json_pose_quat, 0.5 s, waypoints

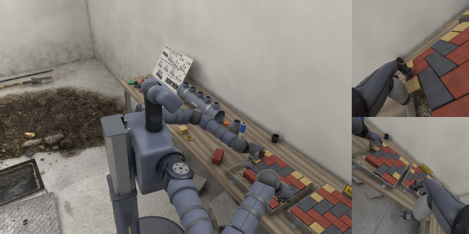R 410 -380 1011, 0 0 -100, 98 20 0, 55, tips 15 12 125, 24 82 125, 6 81 126, -10 40 66, -22 39 60. L 636 -10 837, 27 6 -96, -94 -19 -28, 54, tips 14 -12 124, 24 -81 125, 6 -81 125, -10 -41 65, -21 -40 59. Base. Camera -215 -871 1875, 32 76 -56, 93 -37 2
{"right": {"position": [0.410, -0.380, 1.011], "rotation": [0.000, -0.631, -0.776, -0.003], "gripper": 0.055, "thumb": [0.015, 0.012, 0.125], "index": [0.024, 0.082, 0.125], "middle": [0.006, 0.081, 0.126], "ring": [-0.010, 0.040, 0.066], "little": [-0.022, 0.039, 0.060]}, "left": {"position": [0.636, -0.010, 0.837], "rotation": [0.108, -0.767, 0.626, -0.087], "gripper": 0.054, "thumb": [0.014, -0.012, 0.124], "index": [0.024, -0.081, 0.125], "middle": [0.006, -0.081, 0.125], "ring": [-0.010, -0.041, 0.065], "little": [-0.021, -0.040, 0.059]}, "base": [0.000, 0.000, 0.000]}

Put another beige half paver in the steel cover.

{"right": {"middle": [0.006, 0.082, 0.126], "little": [-0.021, 0.039, 0.060]}, "left": {"position": [0.626, 0.006, 0.864], "rotation": [0.105, -0.768, 0.627, -0.084], "gripper": 0.066, "thumb": [0.015, -0.007, 0.124], "index": [0.024, -0.087, 0.125], "middle": [0.006, -0.088, 0.125], "ring": [-0.010, -0.041, 0.067], "little": [-0.021, -0.039, 0.060]}}
